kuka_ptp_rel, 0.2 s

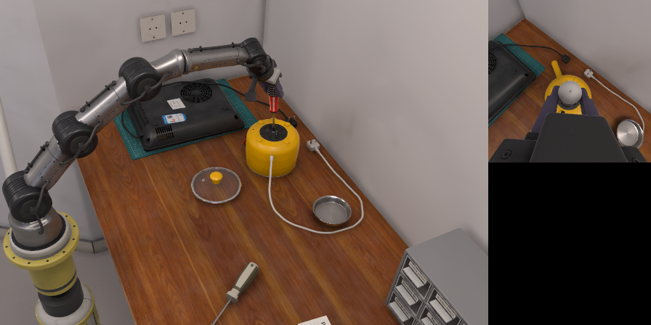R joints -6 46 6 47 20 51 -38, 697 138 1024, 47 32 -82, 57 -82 1, 32. Camera 56 -957 1934, 33 65 -69, 90 -42 3

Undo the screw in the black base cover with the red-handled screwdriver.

PTP_REL {A1 2.34, A2 7.83, A3 -4.07, A4 -10.04, A5 5.31, A6 12.56, A7 -15.77}
GRIP(0.0)
